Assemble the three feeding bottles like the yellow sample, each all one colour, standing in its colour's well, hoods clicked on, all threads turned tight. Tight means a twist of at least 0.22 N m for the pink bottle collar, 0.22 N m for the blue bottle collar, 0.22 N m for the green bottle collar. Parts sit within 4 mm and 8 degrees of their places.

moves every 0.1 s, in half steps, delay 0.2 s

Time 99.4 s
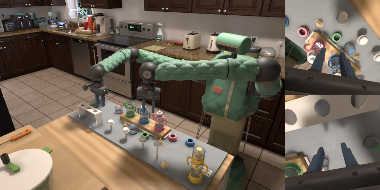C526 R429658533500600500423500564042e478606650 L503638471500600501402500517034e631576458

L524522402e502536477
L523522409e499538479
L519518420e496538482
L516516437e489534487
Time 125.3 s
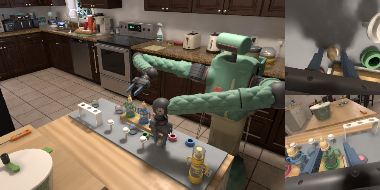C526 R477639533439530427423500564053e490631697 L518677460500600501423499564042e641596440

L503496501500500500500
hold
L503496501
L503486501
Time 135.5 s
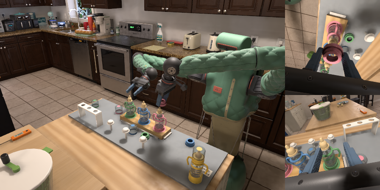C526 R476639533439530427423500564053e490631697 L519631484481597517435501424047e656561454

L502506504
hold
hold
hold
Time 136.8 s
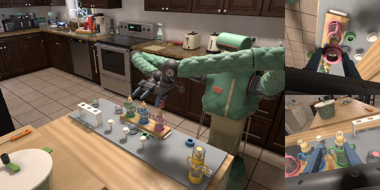C526 R489641523439529427423500564053e484622682 L518633485480596517436501424047e653561455

R584516435e477456369
R582518434e482460366
R580520435e488468364
R575522439e493478370
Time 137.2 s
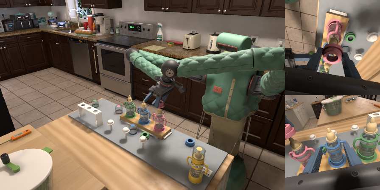C526 R505645509439529427423500564053e478611657 L518633485480596517436501424047e653561455

R564524449e497490388
R549522463e500500413
R532518478e499506443
R519510489
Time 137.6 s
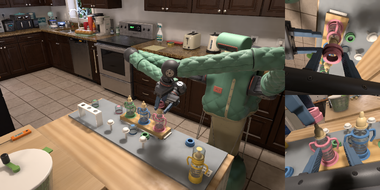C526 R520650496439529427423500564053e477604631 L518633485480596517436501424047e653561456

R509504496
hold
hold
hold
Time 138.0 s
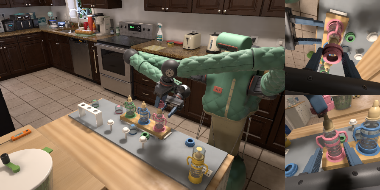C526 R524654493439529427423500564053e477605623 L518633485480596517436501424047e653561456

hold
R496500491 L503502501
R487502482 L504510503
R483504479 L504520503
R486502480e500506491 L503526501
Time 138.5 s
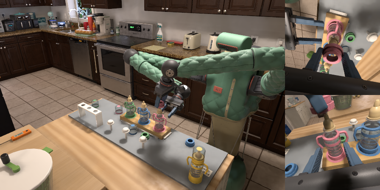C526 R524654492439529427423500564053e477605622 L518633485480596517436501424047e653561456

R486502480e501504488 L504528500
R489500481 L504526500
R490500485 L502520499
R489500487 L503518501
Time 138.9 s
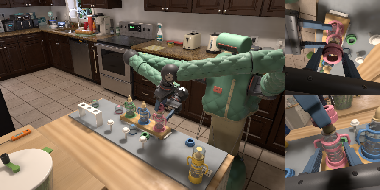C526 R520655487439529427423500564053e477606621 L518639486480596517436501424047e652563454

R494500492 L503514501
L504512500
L504510500
L504508500
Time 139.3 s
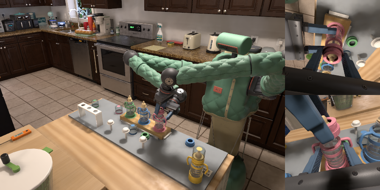C526 R517656485439529427423500564053e477607620 L518644486480596517436501424047e651565454

L503508501
L503504501
L503500501
hold
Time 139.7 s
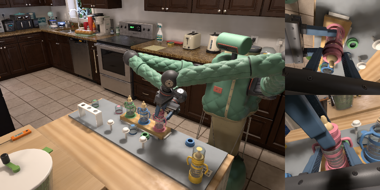C526 R518656485439529427423500564053e477607620 L518646486480596517436501424047e651566453

R503496501500500500485
hold
hold
hold
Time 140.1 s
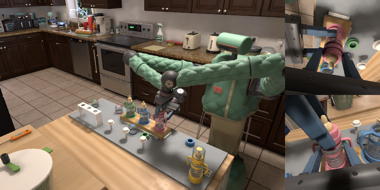C526 R518656485439529427423500564053e477607620 L518647486480596517436501424047e651566453

R504496500
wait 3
L503498501498500501517
hold
hold
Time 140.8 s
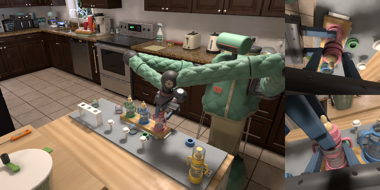C526 R518656485439530427423500564048e477607620 L518647486480596517435501424047e651566453

L502496499
L502490499499500498500
L504478500496500495500
L504476500491500491500
